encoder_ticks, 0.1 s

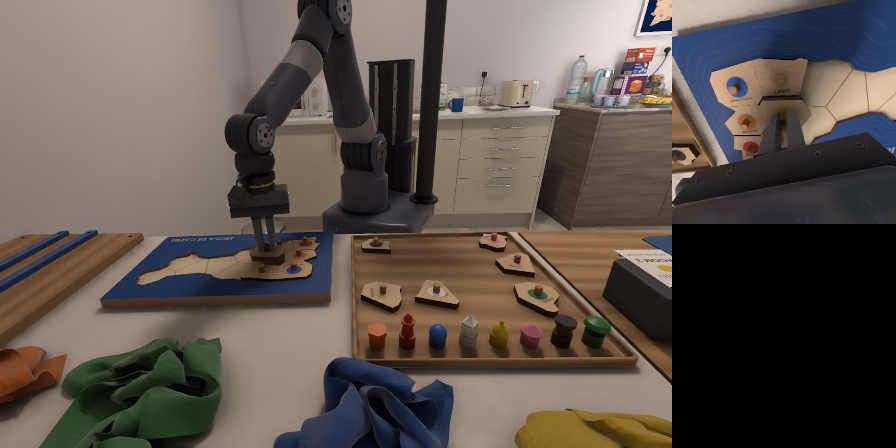R joints 5 31 94 0 55 -40, 481 -34 862, 0 0 -100, 58 -81 0, 11. Torso joints 421. Base. Camera 944 394 1170, -80 -45 -40, -47 88 -4
2102,2405,3112,2048,2677,1591,11,421,0,0,2048

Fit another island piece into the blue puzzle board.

2100,2406,3113,2048,2675,1592,0,421,0,0,2048
